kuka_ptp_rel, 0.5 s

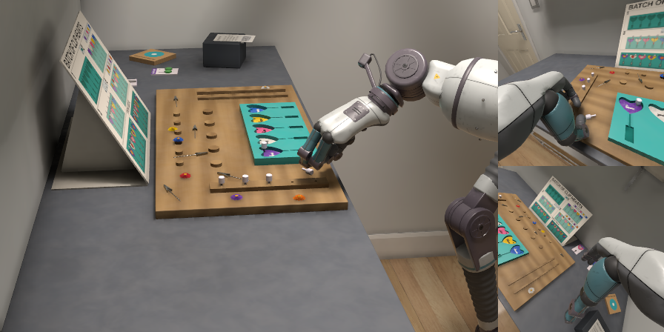R joints 26 143 -35 123 -22 7 153, 537 -547 283, 0 0 -100, 100 0 0, 119, tips 21 -14 152, 30 130 154, 6 130 155. L joints 68 46 -59 119 18 -68 93, 718 101 45, 22 -38 -90, -94 -32 -9, 10, tips 24 -36 133, 26 -80 135, 9 -54 93. Torso joints 441. Camera 1542 1374 696, -43 -81 -40, -88 47 0

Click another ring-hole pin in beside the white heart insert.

R: PTP_REL {A1 -0.22, A2 -0.13, A3 0.03, A4 -0.09, A5 -0.03, A6 -0.06, A7 -0.02}
L: PTP_REL {A1 0.28, A2 -1.80, A3 -1.33, A4 -1.14, A5 -1.73, A6 -1.33, A7 1.33}
L: GRIP(10.1)
SET_torso({t1 0.8})
